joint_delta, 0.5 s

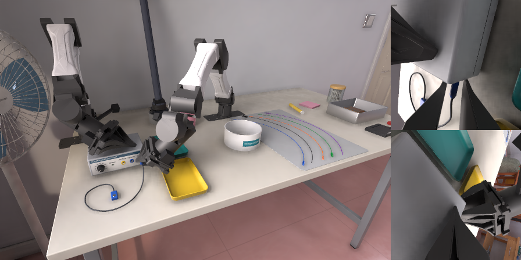R joints 1 -15 149 11 45 44, 298 -155 68, 38 71 -59, 29 52 81, 0. L joints 43 46 75 34 52 48, 338 -140 28, -18 -67 -72, 0 73 -68, 22. Camera 906 -193 398, -83 34 -44, 38 93 0

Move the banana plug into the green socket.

R499499490521487496515 L464455470608488457530
